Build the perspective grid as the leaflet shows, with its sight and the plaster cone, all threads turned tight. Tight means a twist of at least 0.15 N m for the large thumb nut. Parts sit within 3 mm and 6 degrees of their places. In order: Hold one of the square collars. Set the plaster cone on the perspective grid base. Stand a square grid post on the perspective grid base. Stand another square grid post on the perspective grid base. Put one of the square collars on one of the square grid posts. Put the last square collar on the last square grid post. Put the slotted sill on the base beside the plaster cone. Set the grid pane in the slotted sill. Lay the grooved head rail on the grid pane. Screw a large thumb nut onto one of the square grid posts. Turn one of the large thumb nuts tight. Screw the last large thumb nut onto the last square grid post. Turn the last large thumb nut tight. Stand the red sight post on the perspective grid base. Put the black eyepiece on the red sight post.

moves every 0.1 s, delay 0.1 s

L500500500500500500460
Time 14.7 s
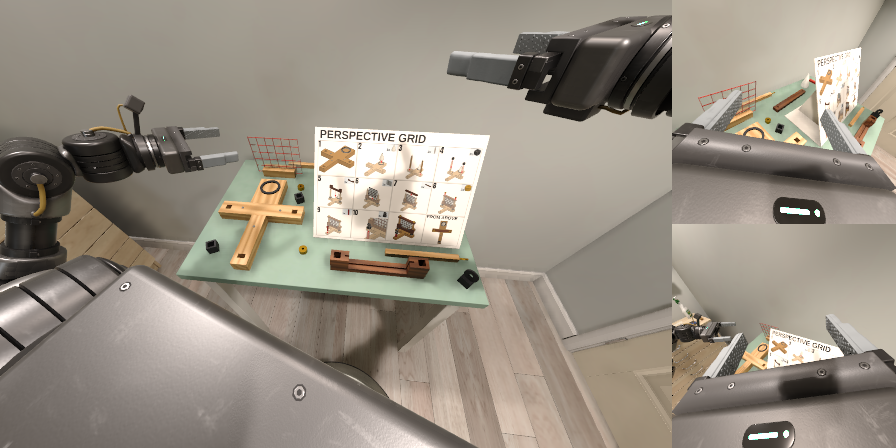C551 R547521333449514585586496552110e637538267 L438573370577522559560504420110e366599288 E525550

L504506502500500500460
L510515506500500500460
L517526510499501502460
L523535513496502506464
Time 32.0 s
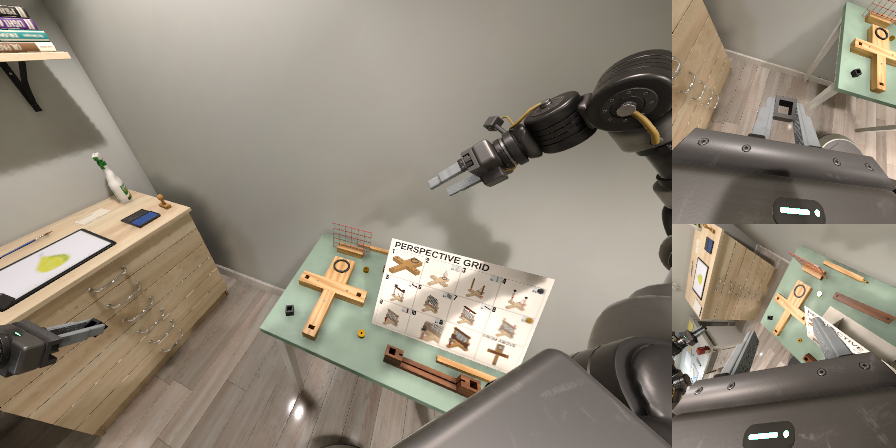C539 R565572368443576530580545539076e640551310 L366627312523570568595500469026e355597207 E477539

R540541513492513493500e505503490
R539542512492513494500
R538544512493513494500
R536545511494514494500
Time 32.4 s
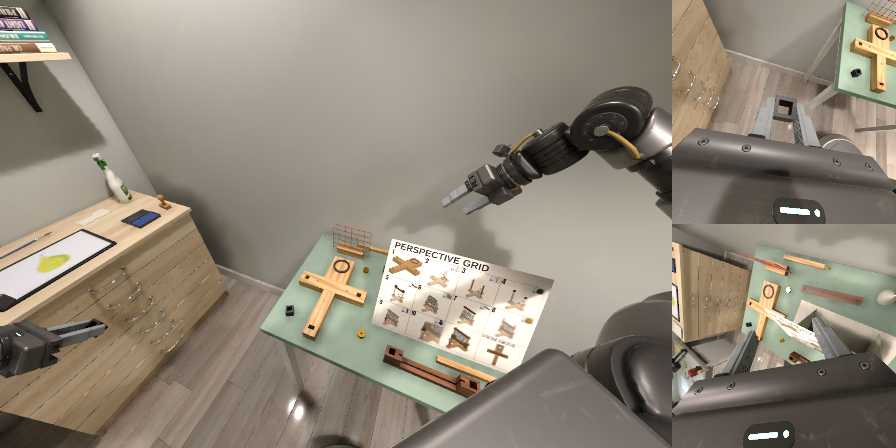C539 R582590374455584530589541518076e643553306 L366628312523570568595500469026e355597207 E477539

R535546511494514494500
R533547510495515493500
R532548510495515493500
R530549510495515493500
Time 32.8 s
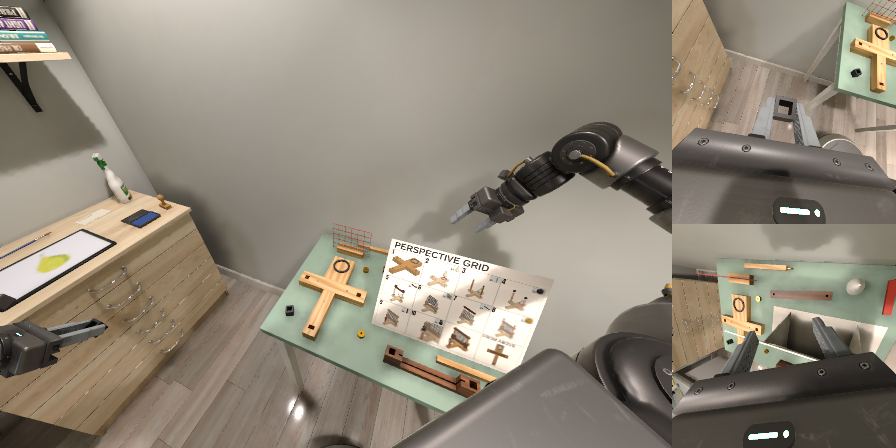C539 R597609378469590529594534496076e644555305 L366628312523570568595500469026e355597207 E477539

R529549509496515494500
R527550508496516493500
R526551508497516493500
R523551508497517493500
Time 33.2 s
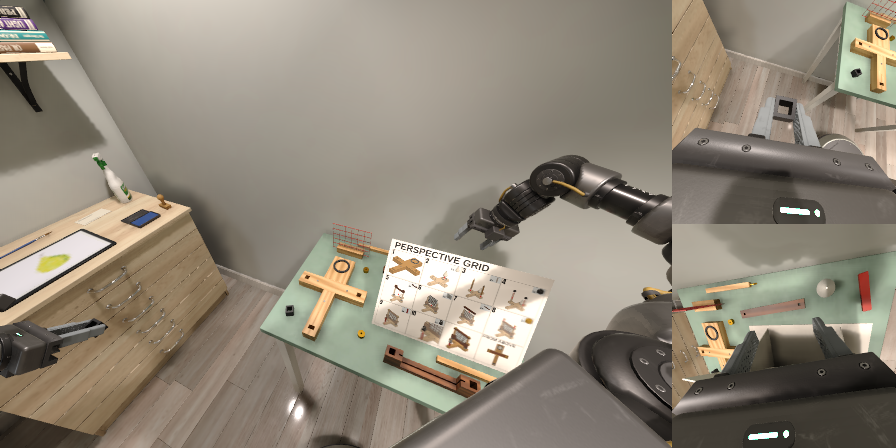C539 R609630382484595528593523473076e642558307 L366628312523570568595500469026e355597207 E477539

R522552507497518492500e489510518
R519550506498518492500e487510520
R517546506500518492500e485511521
R514541504500518492500
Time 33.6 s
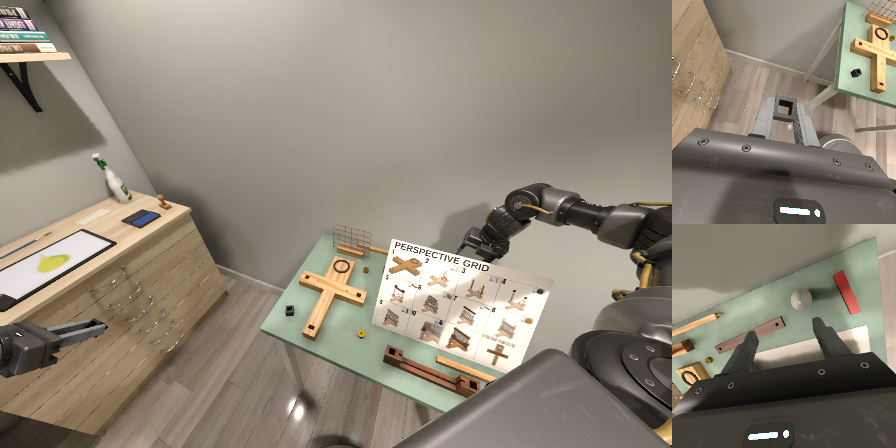C539 R619651385501597525586512450076e638562314 L366628312523570568595500469026e355597207 E477539

R511536503500518492500
R508528502501516492500
R506521502501514493500
R504514501501511494500
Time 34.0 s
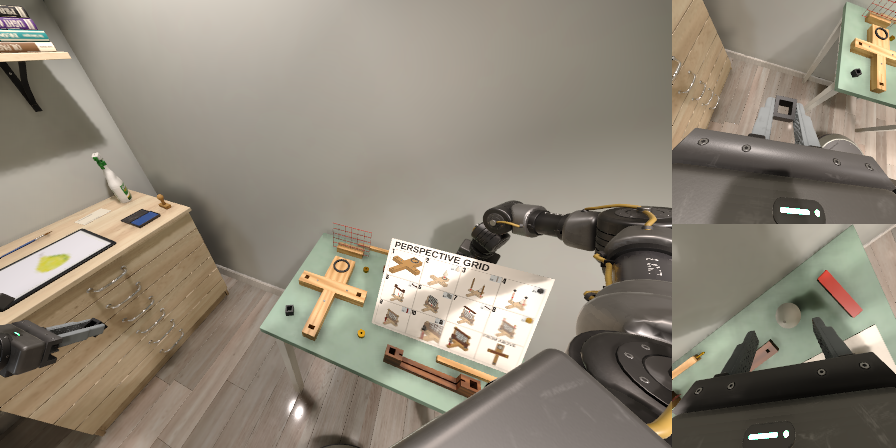C539 R624666386518596523571503430076e631568322 L366627312523570568595500469026e355597207 E477539

R502508500501508496500
R501503500
R500501500
R500500500500500500500
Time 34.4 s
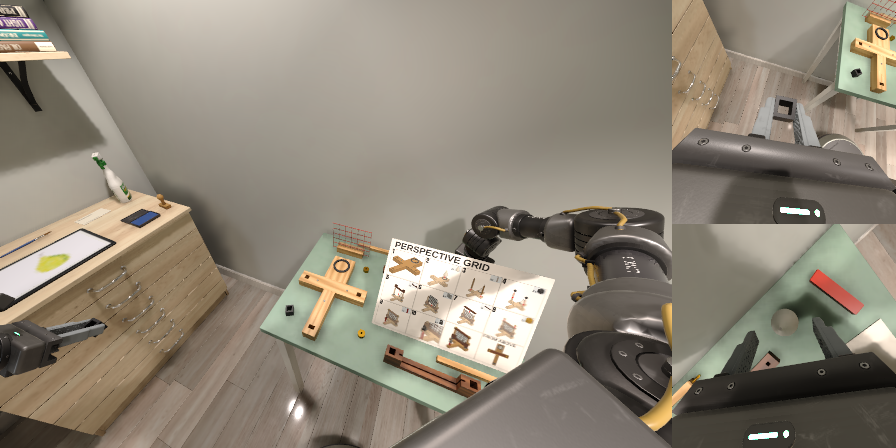C539 R626671387527594521562500422076e627570325 L366627312523570568595500469026e355597207 E477539

hold
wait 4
R499500500
hold
hold
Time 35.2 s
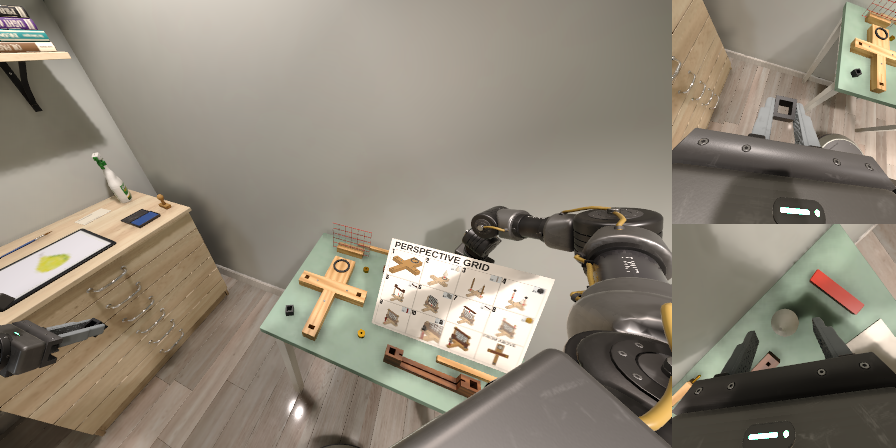C539 R625671387527594521562500422076e627571325 L366627312523570568595500469026e355597207 E477539

hold
R502511502
R503522503
R503528503
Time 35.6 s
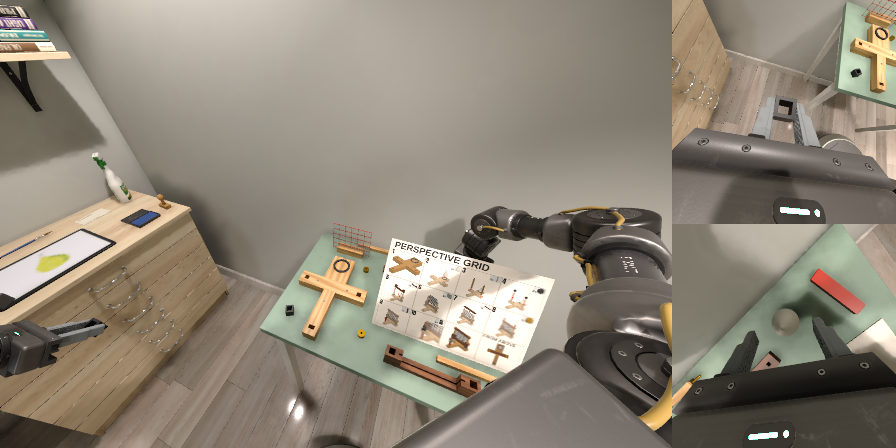C539 R625672387527594522562500422076e626571326 L366627312523569568595500469026e355597207 E477539

R503525504
R503519502
R502513501
R501507500
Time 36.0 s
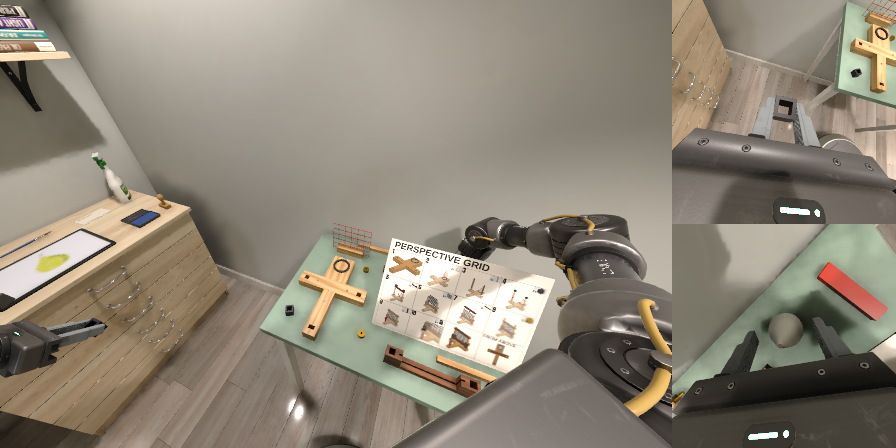C539 R627682388527594521562500422076e622577328 L366627312523570568595500469026e355597207 E477539

hold
hold
R500500500500501500460
R500499500500501500460
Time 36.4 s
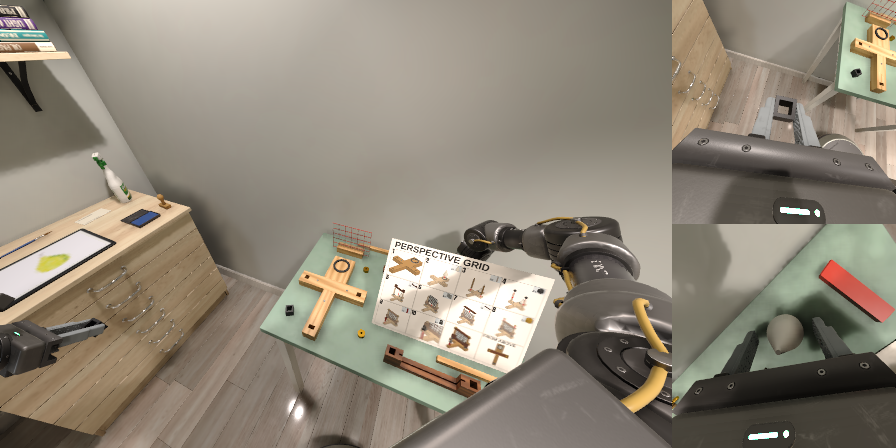C539 R627684389527594521562500422076e621578329 L366627312523570568595500469026e355597207 E477539

R500499500500500500460
hold
R500500499500500500460
R500500499500500500460
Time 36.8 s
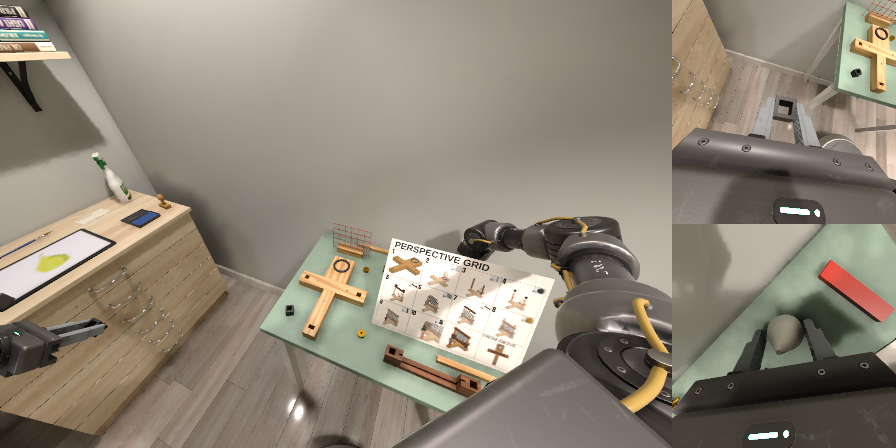C539 R627684389527594521562500421049e621578329 L366627312523570568595500469026e355597207 E477539

R500499500500500500490
R500494500500500500490
R500488500500500500490
R500482500
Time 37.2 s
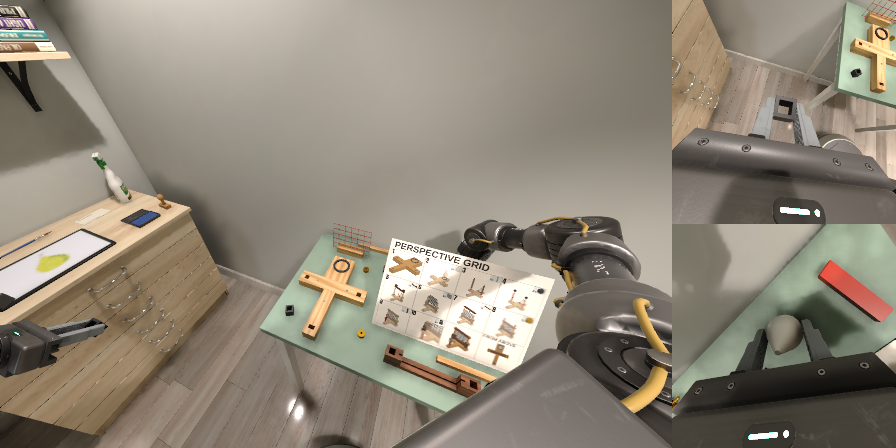C539 R627683388527594521562500421049e622578329 L366627312523570568595500469026e355597207 E477539

R500479500
R500481500
R500487500
R500494500
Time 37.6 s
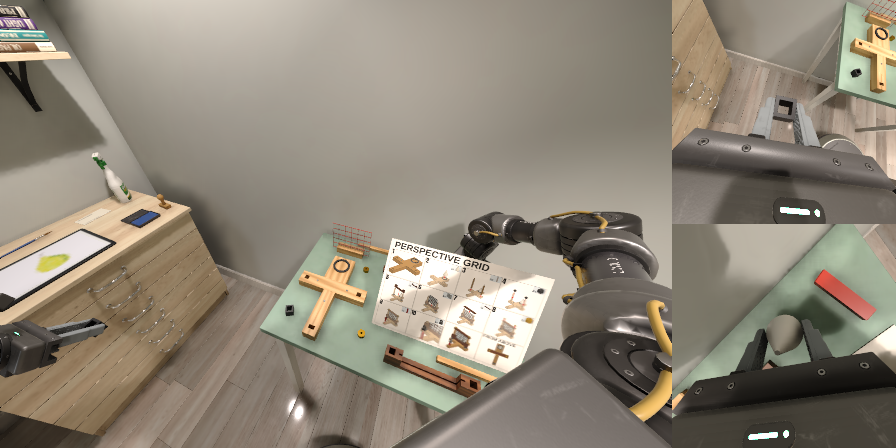C539 R627676389527594521562500422049e625574327 L366627312523570568595500469026e355597207 E477539

R500498500
hold
hold
R499486500
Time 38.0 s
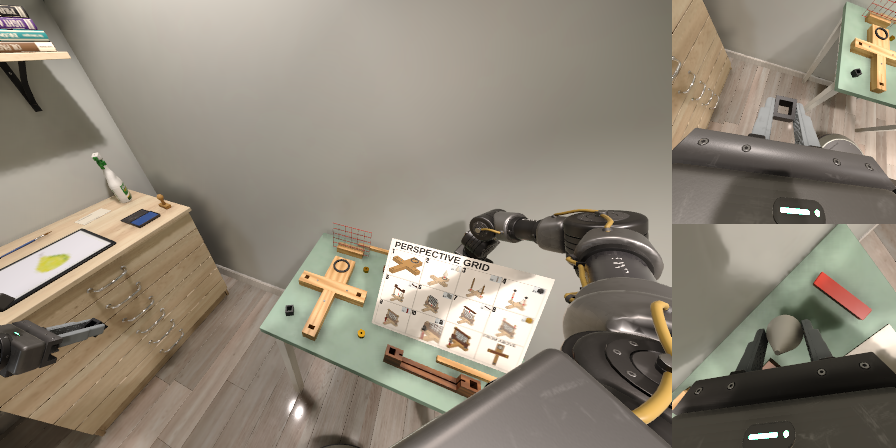C539 R627674389527594521562500421049e625573327 L366627312523570568595500469026e355597207 E477539

R498471501
R495456501
R491449500
R483447501e502479501
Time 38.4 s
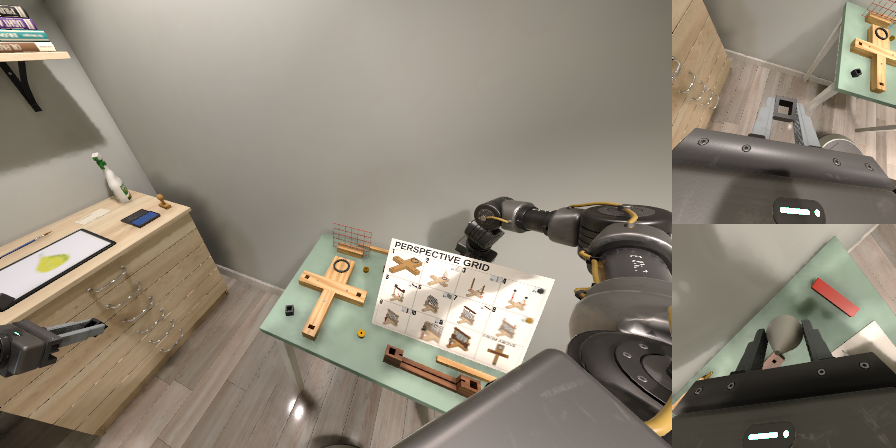C539 R625661389527594522562500422049e628568325 L366627312523570568595500469026e355597207 E477539

R475450503
R466457504499497500500
R458463505499493500500e487483515
R452469506500488500500e483478517
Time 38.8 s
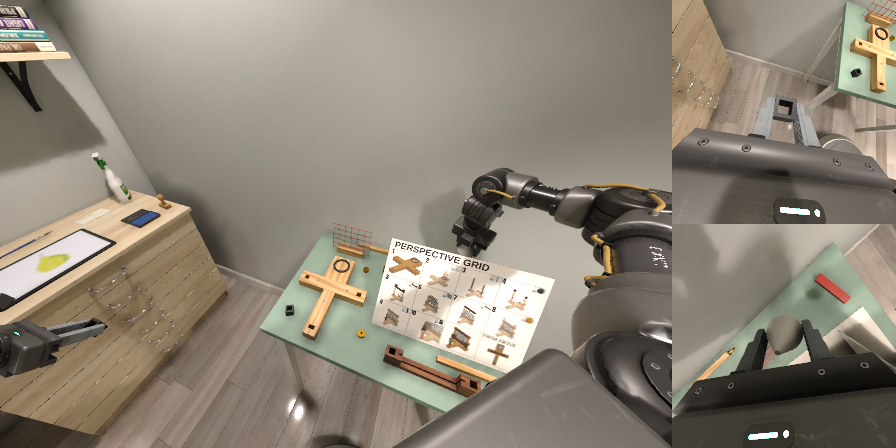C539 R614642390526594522564500423049e628561326 L366627312523570568595500469026e355597207 E477539

R449474507500485499500e480474517
R447480506500485500500e477476519
R445484506500485500500e474475519
R444488507499485500500e469474520
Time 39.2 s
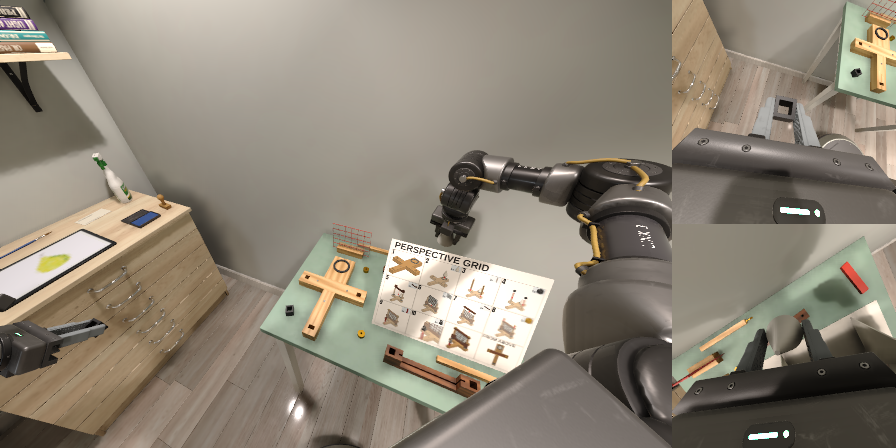C539 R593632393522594527578500438049e620552333 L366628312523570568595500469026e355597207 E477539

R445491507499486500500e468480519
R444494506500486500500e468488518
R444497506500486501500e466493518
R443500506500486501500
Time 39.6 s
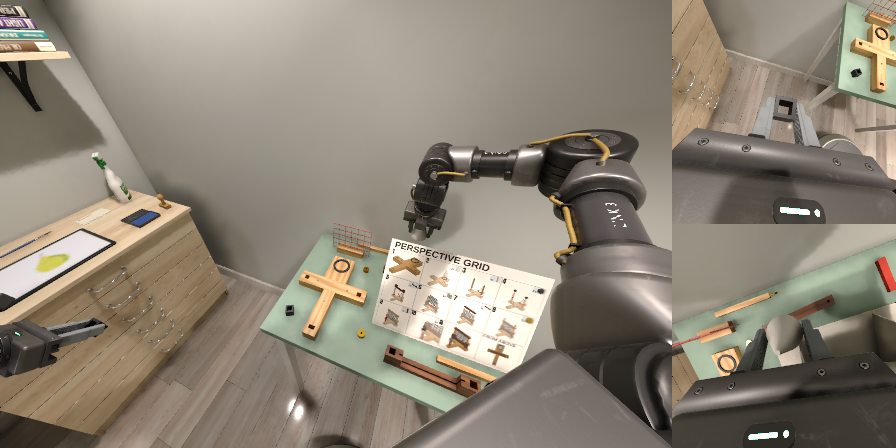C539 R569629395516594531590499456049e607543341 L366627312523570568595500469026e355597207 E477539

R444503506500486500500
R443507506500485500500
R444509506500485501500
R444513506500485501500
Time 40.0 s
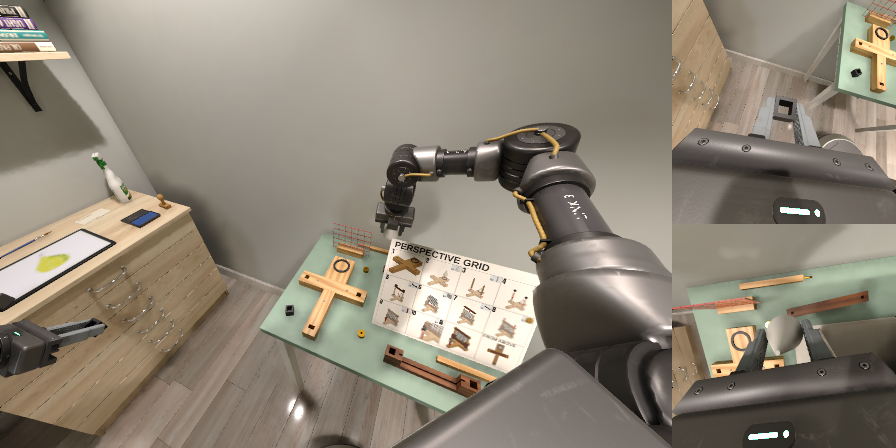C539 R546631398509594533597499475049e591543348 L366627312523570568595500469026e355597207 E477539

R446516506500484500500
R448522505500483500500
R451527505501482501500
R457532504501481501500
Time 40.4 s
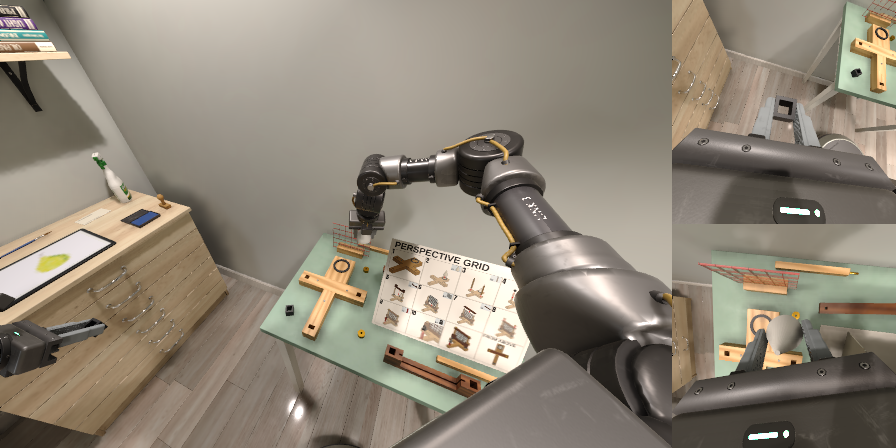C539 R523639400501594533600499498049e575547353 L366627312523570568595500469026e355597207 E477539

R464536503500481500500
R472542502500481500500
R480545502500481501500
R488545501501482501500
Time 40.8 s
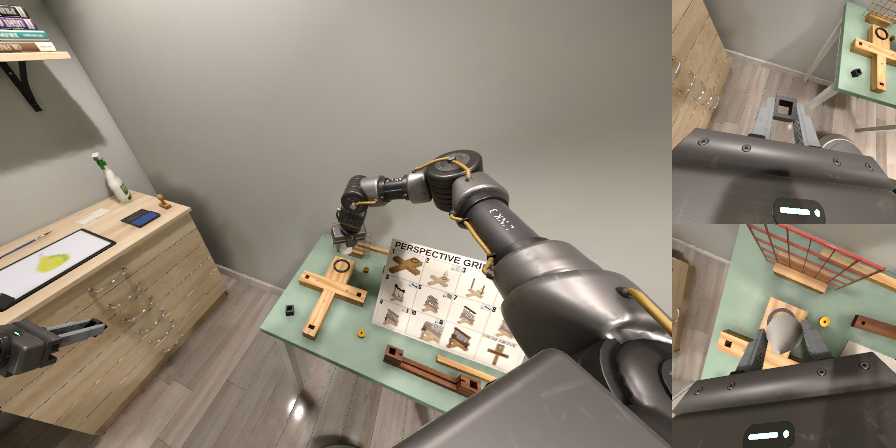C539 R509655401492594532597499526049e563557354 L366627312523570568595500469026e355597207 E477539

R494543500501484501500
R499534500500488500500
R501524500500491500500
R500511500
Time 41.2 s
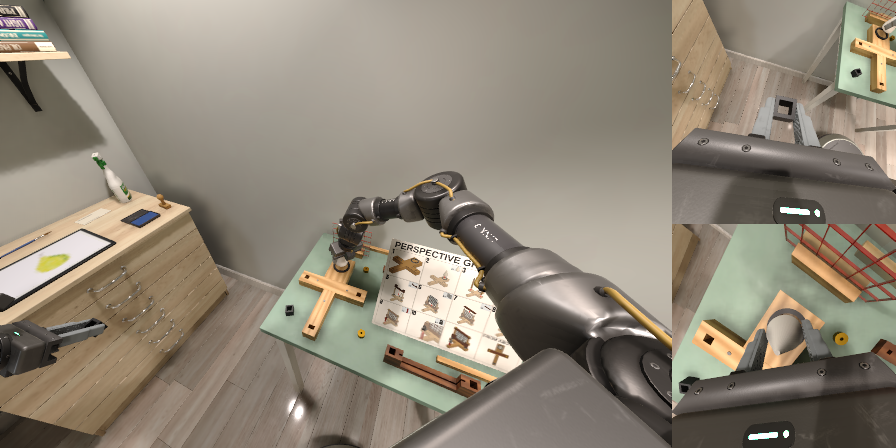C539 R506671401485594530589500545049e560569353 L366627312523570568595500469026e355597207 E477539

hold
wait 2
R501500500
hold
R501501500
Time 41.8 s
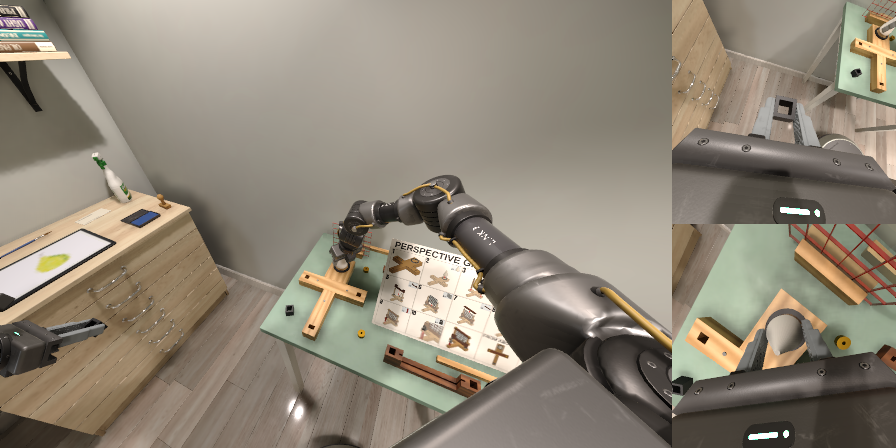C539 R506673401484594530588500547049e560571353 L366627312523570568595500469026e355597207 E477539

R501500499
hold
hold
hold
R501504500500499500500
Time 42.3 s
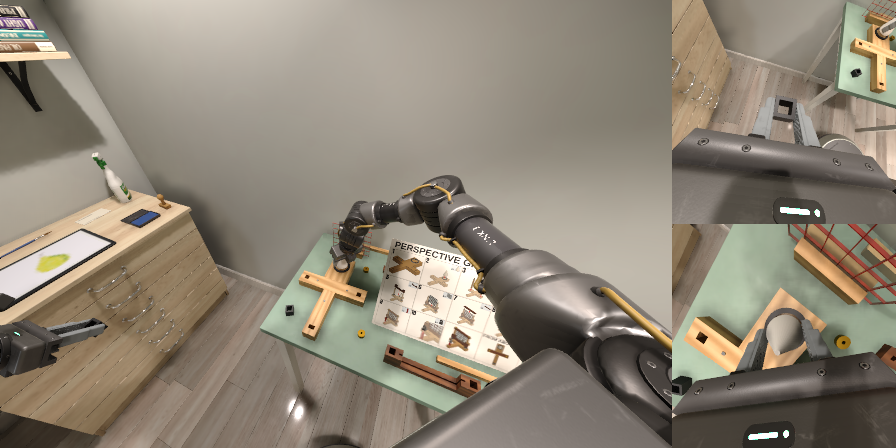C539 R506673401484594530588500547049e560571353 L366627312523570568595500469026e355597207 E477539

R501508500
R501510500
R501507500
R501504500
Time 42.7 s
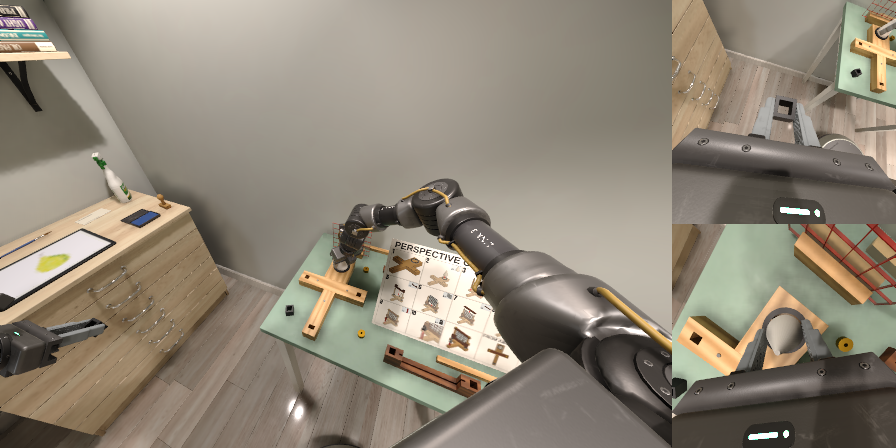C539 R507676401484594530588500548049e560573353 L366627312523570568595500469026e355597207 E477539

hold
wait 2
R500501500500500500517
hold
hold
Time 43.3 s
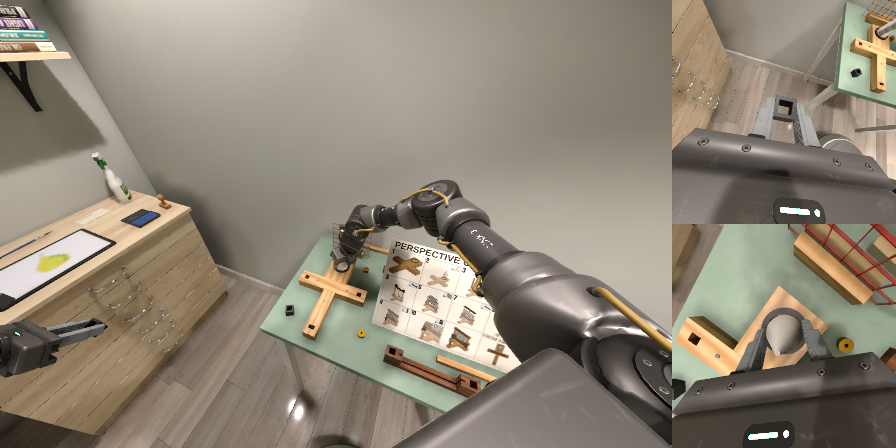C539 R507676401484594530588500548049e560574353 L366627312523569568595500469026e355597207 E477539

hold
hold
hold
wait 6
R501487498
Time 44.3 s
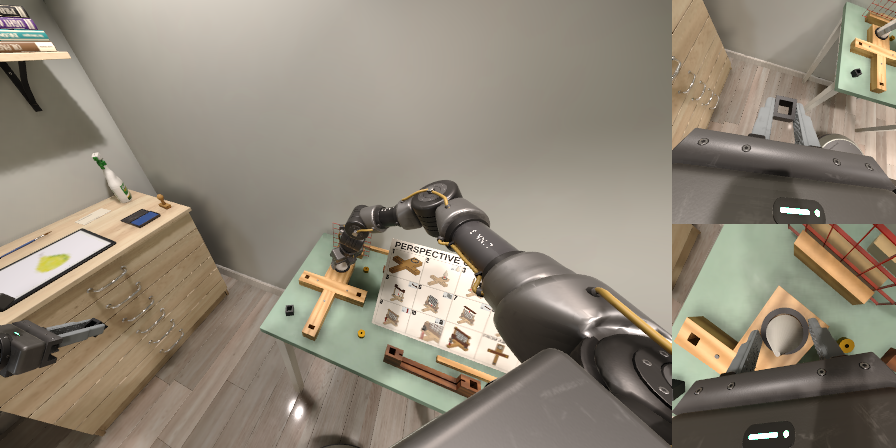C539 R507676401484594530588500548066e559574353 L366627312523570568595500469026e355597207 E477539

R502473496e510477503
R503459494501498500500e514467504
R505452493501496500489
R510447496502493499500
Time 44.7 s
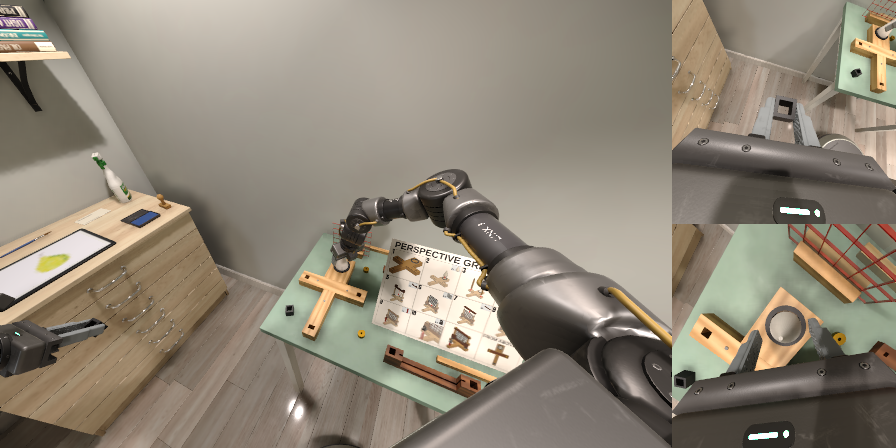C539 R507667399483594530587500549066e563566354 L366627312523570568595500469026e355597207 E477539

R516448501502490499500
R526454506502489499500
R537462510502489499500
R546473513502489499500
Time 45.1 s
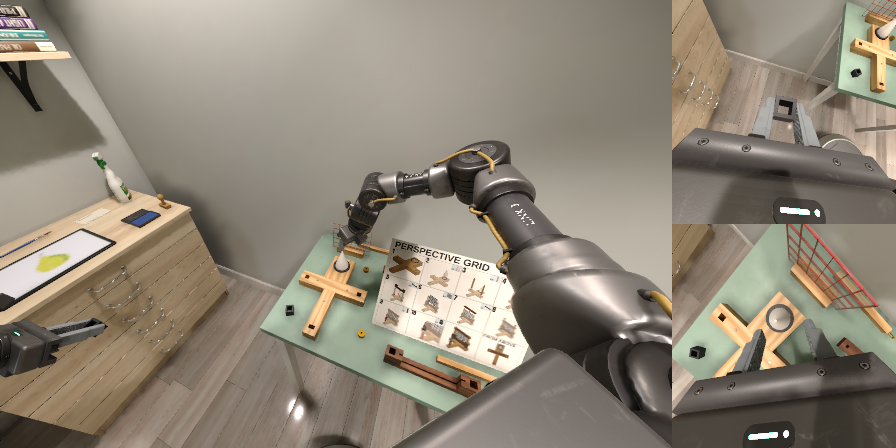C539 R514646400481593531581497559055e575551353 L366627312523569568595500469026e355597207 E477539

R550483514502490499500
R552492515503491499500e542501486
R554499515503491499500
R554506514503491499500
